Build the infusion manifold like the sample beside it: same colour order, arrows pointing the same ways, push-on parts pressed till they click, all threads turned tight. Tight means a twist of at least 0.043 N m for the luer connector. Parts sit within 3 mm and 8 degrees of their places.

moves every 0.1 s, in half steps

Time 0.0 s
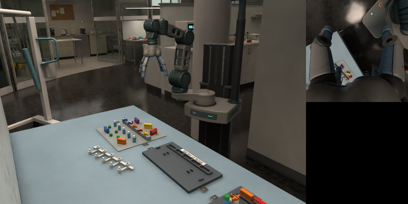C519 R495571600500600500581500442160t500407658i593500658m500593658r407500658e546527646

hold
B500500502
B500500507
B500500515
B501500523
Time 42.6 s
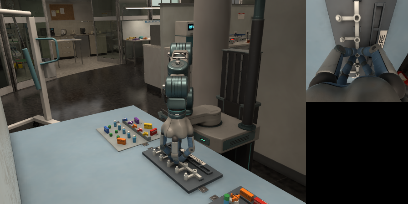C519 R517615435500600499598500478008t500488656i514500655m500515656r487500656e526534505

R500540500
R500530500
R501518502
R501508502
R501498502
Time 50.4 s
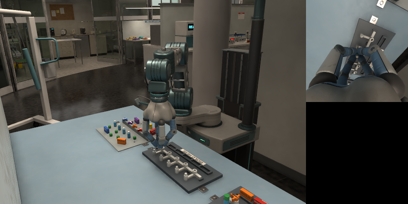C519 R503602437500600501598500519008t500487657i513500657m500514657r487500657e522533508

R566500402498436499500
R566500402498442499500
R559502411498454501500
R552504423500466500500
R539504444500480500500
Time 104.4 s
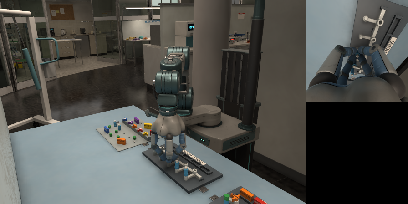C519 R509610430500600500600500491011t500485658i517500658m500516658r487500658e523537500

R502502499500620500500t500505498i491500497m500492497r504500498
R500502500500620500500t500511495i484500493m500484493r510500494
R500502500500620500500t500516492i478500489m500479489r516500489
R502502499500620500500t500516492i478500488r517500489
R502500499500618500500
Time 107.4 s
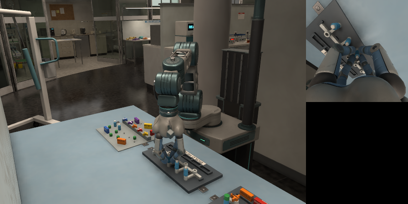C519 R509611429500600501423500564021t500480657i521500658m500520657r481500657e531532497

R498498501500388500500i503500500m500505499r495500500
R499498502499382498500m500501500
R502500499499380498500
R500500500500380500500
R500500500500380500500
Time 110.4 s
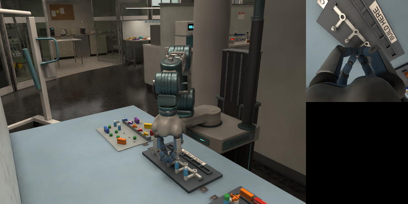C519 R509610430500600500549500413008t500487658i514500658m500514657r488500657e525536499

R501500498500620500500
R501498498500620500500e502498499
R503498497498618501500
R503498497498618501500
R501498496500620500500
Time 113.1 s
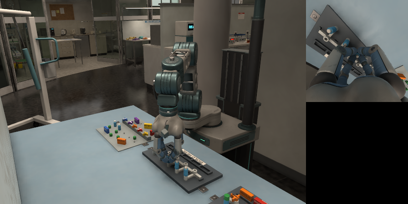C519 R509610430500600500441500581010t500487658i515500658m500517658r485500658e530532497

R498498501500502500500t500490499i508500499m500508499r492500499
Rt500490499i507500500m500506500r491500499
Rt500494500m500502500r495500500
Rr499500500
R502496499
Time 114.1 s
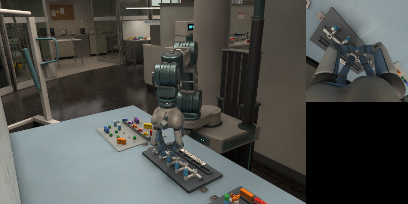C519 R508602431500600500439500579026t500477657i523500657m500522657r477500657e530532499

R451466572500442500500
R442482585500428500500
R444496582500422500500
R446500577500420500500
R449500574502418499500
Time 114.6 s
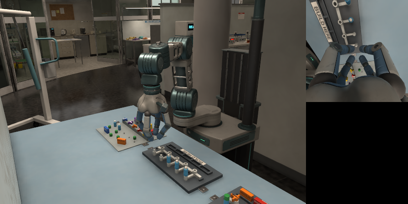C519 R494598450500600499404500528026t500477657i523500657m500522657r477500657e525528516

R453500571502418499500
R453500567502418499500
R455498564500418500500
R455500564500418500500
R455500566500418500500
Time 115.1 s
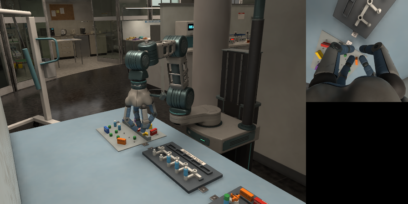C519 R482598468500600500410500456026t500477657i523500657m500522657r477500657e521527528

R455500566500418500500
R455500566500418500500
R453500567500418500500
R450500570502420501500
R448500575502420501500
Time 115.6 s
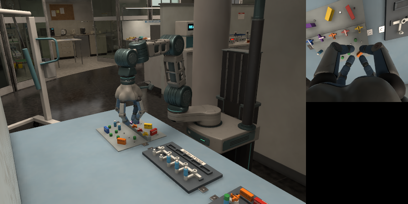C519 R470598486500600500463500407026t500477657i523500657m500522657r477500657e518527539

R445500580500418500500
R444502582500422500500
R444504582500432500500
R454508568500450500500
R467514548500470500500
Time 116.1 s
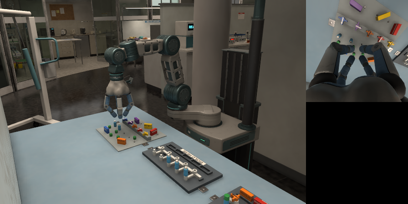C519 R456599506501600500525499403026t500477657i523500657m500522657r477500657e514528548

R481516527501486502500
R493514511
R499508502
R500504500
hold
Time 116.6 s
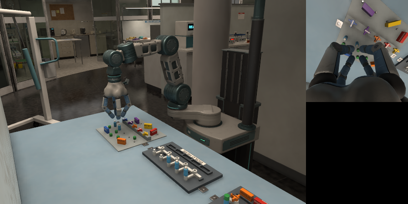C519 R453602510500600500531500405026t500477657i523500657m500522657r477500657e513528550

hold
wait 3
R500502500
hold
hold
hold
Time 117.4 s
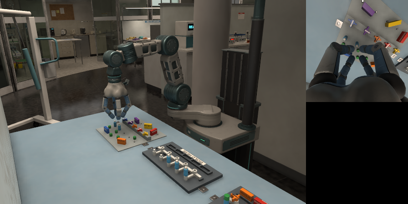C519 R453602509500600500530500405026t500477657i523500657m500522657r477500657e513528550

R503520503
R505540509
R504552507
R501550504
R500542500
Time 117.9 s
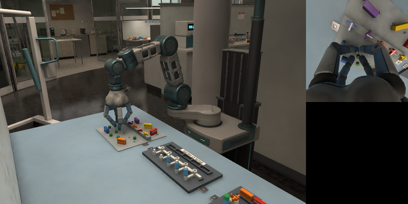C519 R454613511500600500530500405026t500477657i523500657m500522657r478500657e512529550

R500530500
R500518500
R500510500t500505500i495500500m500496500r504500500
R500506500
Rt500505500i495500500m500496500r504500500
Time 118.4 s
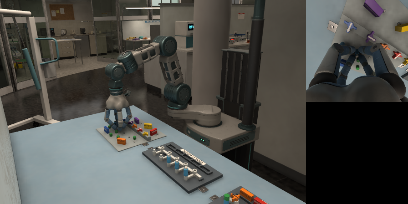C519 R454617511500600500530500405019t500481657i519500658m500519657r481500657e511529549

Rt500505500i495500500m500495500r504500500
Rt500505500i495500500r504500500
Rt500505500i495500500m500495500r504500500
Rt500501500i495500500m500495500r504500500
Rt500501499i498500499m500499499r501500500
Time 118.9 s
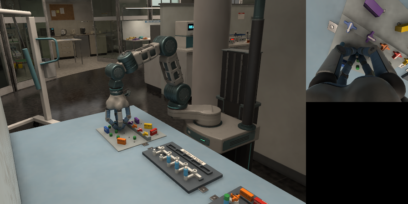C519 R454617511500600500530500405011t500486658i514500658m500515658r485500658e511529549

Rt500506496i491500495m500492495r507500496
Rt500511494i484500491m500485491r514500492
Rt500514493i480500488m500480489r519500489
hold
hold
R500492500t500508496i486500493m500487493r512500494
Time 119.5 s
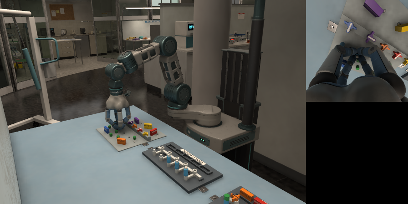C519 R454617511500600500530500405008t500487657i513500657m500514657r486500657e511529549

R500482500
R500468500e504500511
R502456499500498500500i486500492
R508440491500488500500
R517430474500478500500
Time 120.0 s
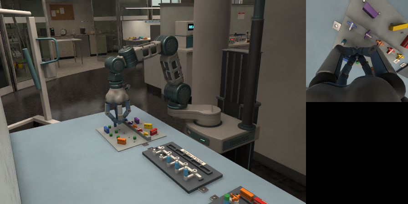C519 R455607510500600500534500406008t500487657i513500657m500514657r486500657e513528551

R534440446500464500500t500509496i485500492m500486493r513500493
R552458423500450500500t500511494i483500490m500484491r515500491
R562480408502440499500t500512494i481500489m500482490r517500490
R566492402502434499500
R566500402499430498500t500508496i486500492m500487493r512500494
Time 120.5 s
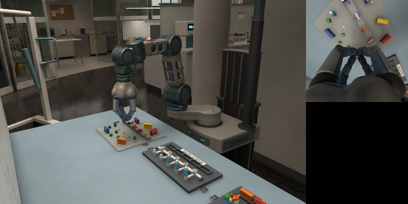C519 R466597493499600500567501426008t500487657i513500657m500514657r486500657e516528544

R566500402499426498500t500510495i484500491m500485492r514500493
R564500403500426500500t500511494i482500489m500483490r516500491
R566502402500426500500t500512493i481500488m500481489r518500489
R566500402498426499500
R565500405498430499500t500512494
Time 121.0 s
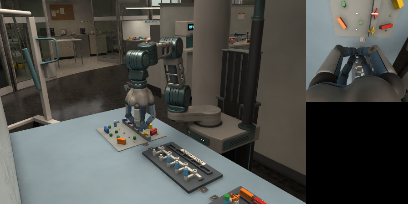C519 R485597465500600500600500490008t500487657i513500657m500514657r486500656e517530529

R565502405500436500500r517500490
R563504405500442500500
R556510416498454501500
R546516432498468501500
R532522455498480501500t500510495i484500491m500484491r515500492
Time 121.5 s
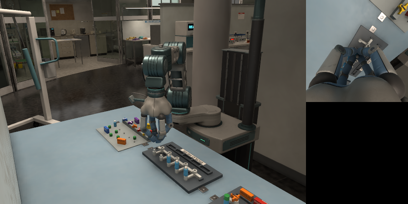C519 R500599443500600500593500536008t500487657i513500657m500514657r486500656e520533512

R518524476t500508496i486500493m500487493r512500494
R506518492
R501510498499500498500
R500506500i486500492
R498504501
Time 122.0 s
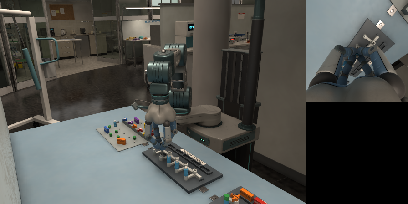C519 R503604439500600500592500540008t500487657i513500657m500514657r486500657e521535509

hold
hold
R498516501
R498532501
R498532501
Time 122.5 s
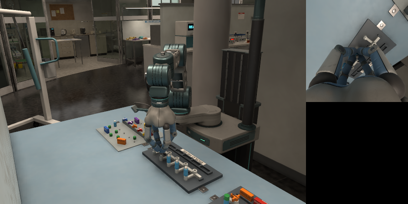C519 R503606439500600500592500540008t500487657i513500657m500514657r486500657e520535509

R500520500
hold
Rt500509496i485500492m500486493r513500493
Rt500510495i483500490m500484491r515500491
Rt500511494i481500489m500482490r517500490
Rt500512494i480500488m500481489r518500490
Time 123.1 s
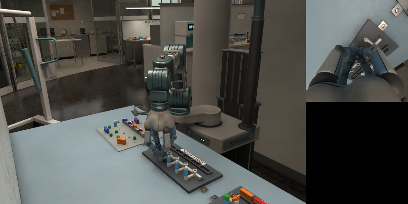C519 R502610440500600500592500540008t500487657i513500657m500514657r486500656e520535509

R500500500500508500500
R499500498500522500500
R499502498500552500500t500510495i483500491m500484491r515500492
R499502498501586502500t500508496i485500492m500486492r513500493
R499502498501610502500t500510495i483500490m500484491r515500492e502502499
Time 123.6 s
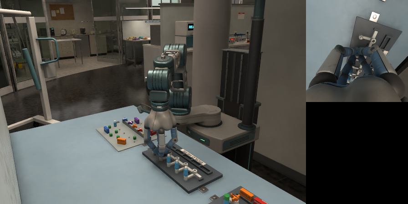C519 R502610440500600500600500496008t500487657i513500657m500514657r486500656e521535508

R499502498500620500500t500511494i481500489m500482490r517500490
R499502498500620500500t500512494i480500488m500481489
R499502498500620500500
R499502498500620500500
R499502498500622500500
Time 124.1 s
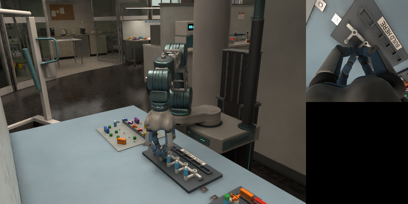C519 R503610440500600500544500410008t500487657i513500657m500514657r486500656e521534508

R499502498500622500500
R499502498500620500500
R499502498500620500500
R499502498500620500500
R499502498500620500500e501500498
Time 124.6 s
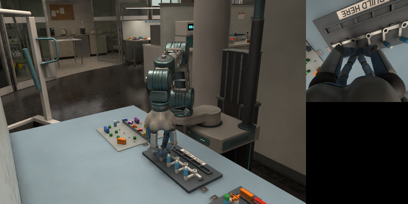C519 R503610440500600500442500419008t500487657i513500657m500514657r486500656e523533508

R498502499500620500500
R498502499500620500500
R498502499500622500500
R498502499500622500500
R498502499500620500500
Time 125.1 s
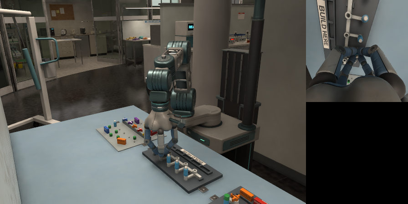C519 R503610439500600500401500513008t500487657i513500657m500514657r486500656e524532507

R498502499501620502500
R498502501501620502500
R500502500500602500500t500506497i490500495m500490495r509500495e502498499
R500502500500572500500t500499500i499500500m500499500r501500500
Rt500498500i502500500m500502500r498500500
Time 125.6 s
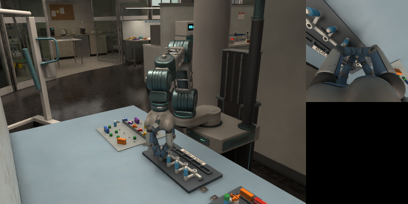C519 R503610439500600500444500583010t500486657i514500658m500515657r485500657e526531506

R500502500500494500500t500496500i504500500m500504500r496500500
R500502500500452500500t500492500i508500500m500507500r493500500
R500500500500412500500i507500500m500507500r492500500
R500498500500388500500t500496500m500504500r496500500
R498500501500382500500
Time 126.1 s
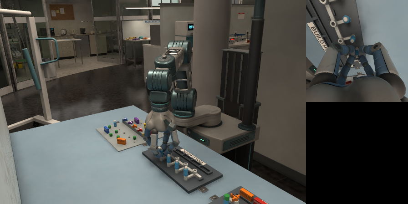C519 R503610439500600500410500543025t500478657i522500658m500522657r477500657e525531507

R500500500500380500500
R500500500500380500500
R500500500500380500500
R500500500500382500500
R500498500500382500500
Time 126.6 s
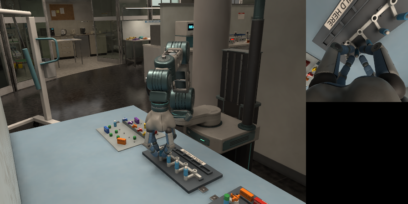C519 R502610439500600500426500433025t500478657i521500657m500522657r477500657e523532507

R502500499500380500500
R500500500500380500500
R498500501502382499500
R500500500502382499500
R500500500500382500500
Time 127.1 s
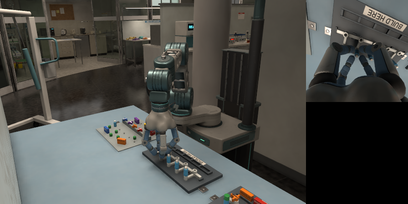C519 R502610439500600500524500403025t500478657i522500657m500522657r477500657e522533508

R501500502500380500500
R500500500500380500500e491510505
R502500499500380500500
R500500500500382500500
R500498500500382500500
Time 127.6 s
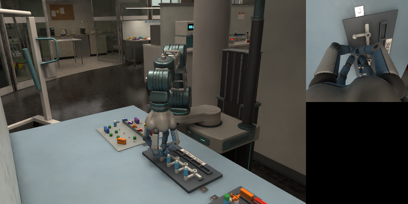C519 R503610439500600500597500474025t500478657i522500657m500522657r477500657e521535508

R500500500500382500500
R499500502500398500500t500505500i495500500m500496500r504500500
R500500500500428500500
Rt500505500i495500500m500496500
R500500500500508500500t500505500i495500500m500496500r504500500
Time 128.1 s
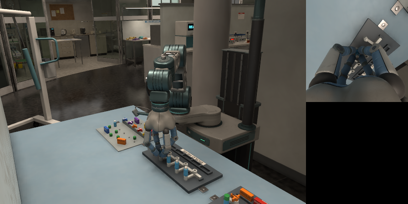C519 R502610439500600500593500536016t500483657i517500658m500518657r481500657e520536509

R500500500500548500500t500505500i495500500m500496500
R500500500500586500500t500505500i495500500m500496500r504500500
R500500500500610500500t500501500i500500499m500501500r504500501
R500500500500618500500t500500499i500500499m500501500r504500500
R502502499500620500500r502500500
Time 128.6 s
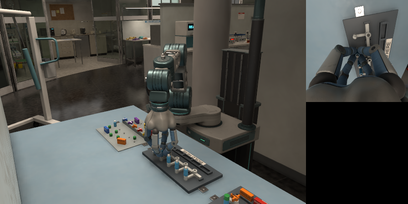C519 R502610439500600500589500454012t500486658i516500658m500517658r486500658e521535508

R502502499500620500500t500507497i490500496m500491496r506500497
R502500499500620500500t500512495i482500492m500484492r512500493e500500500
R502500499500618500500t500515493i478500488m500480489r518500489
R499500498500618500500
R499500498500620500500
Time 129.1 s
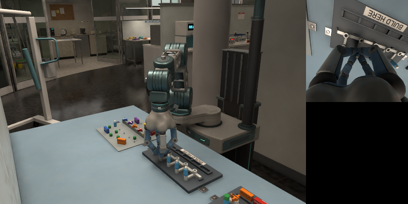C519 R502610440500600500502500400008t500487658i514500658m500514657r487500657e521534508

R499500498500620500500m500482490
R499500498500620500500
R499500498500618500500
R499500496498618501500
R499500496499620502500
